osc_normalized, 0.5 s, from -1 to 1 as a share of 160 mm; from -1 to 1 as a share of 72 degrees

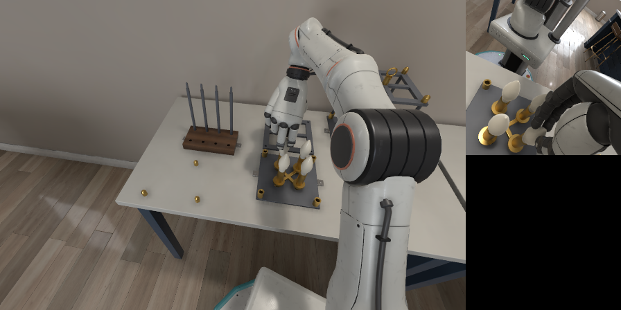R 534 251 992, 9 -1 -100, -99 -5 -9, 9, tips 13 53 175, 34 78 176, 9 88 179, -15 61 79, -31 59 72. Base. Head 27 49. Camera 11 191 1488, 58 29 -76, 45 -89 0

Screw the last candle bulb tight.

[-0.001, -0.004, 0.004, -0.001, 0.000, -0.183, 1.00, 0.008, 0.001, 0.002, -0.006, -0.006, 0.001, -0.004, 0.005, 0.008, 0.000, 0.000, 0.000, 0.000, 0.000, 0.000, 0.000, 0.000, 0.000, 0.000, 0.000]
